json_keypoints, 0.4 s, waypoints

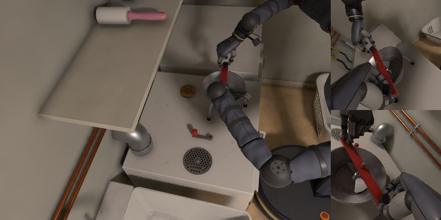R 487 -290 1018, -1 0 -100, 94 34 -1, 11, tips 14 29 124, 15 66 125, 6 45 63, -10 41 57, -21 41 51. L 513 -67 1018, 0 0 -100, 17 99 0, 11, tips 15 -29 123, 15 -64 125, 7 -44 64, -10 -41 57, -21 -40 52. Base. Camera 591 599 1915, 15 -57 -81, -99 -7 -13
{"right": {"points": [487.3, -290.1, 1137.8, 472.2, -295.6, 1017.9, 501.1, -285.0, 1017.7], "thumb": [14.0, 29.5, 123.8], "index": [15.0, 65.5, 124.7], "middle": [6.2, 44.8, 63.0], "ring": [-10.1, 40.9, 57.2], "little": [-21.5, 41.0, 51.4]}, "left": {"points": [512.5, -67.8, 1137.5, 515.6, -52.3, 1017.6, 510.4, -82.6, 1017.5], "thumb": [15.0, -28.6, 123.4], "index": [15.1, -64.5, 124.8], "middle": [6.5, -44.2, 64.1], "ring": [-9.7, -41.5, 57.4], "little": [-21.3, -40.4, 52.0]}, "base": [0.0, 0.0, 0.000]}

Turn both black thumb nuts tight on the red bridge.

{"right": {"points": [486.6, -289.8, 1137.7, 476.6, -286.6, 1017.8, 495.1, -294.1, 1017.7], "thumb": [18.5, 40.1, 120.8], "index": [16.7, 53.9, 121.6], "middle": [6.1, 44.8, 62.8], "ring": [-10.0, 41.9, 56.3], "little": [-21.3, 41.5, 50.8]}, "left": {"points": [511.7, -67.9, 1137.4, 519.8, -61.6, 1017.4, 504.1, -74.0, 1017.4], "thumb": [15.2, -39.7, 120.4], "index": [17.1, -52.4, 120.8], "middle": [6.6, -45.2, 62.7], "ring": [-10.7, -42.5, 56.3], "little": [-21.4, -41.7, 50.9]}}
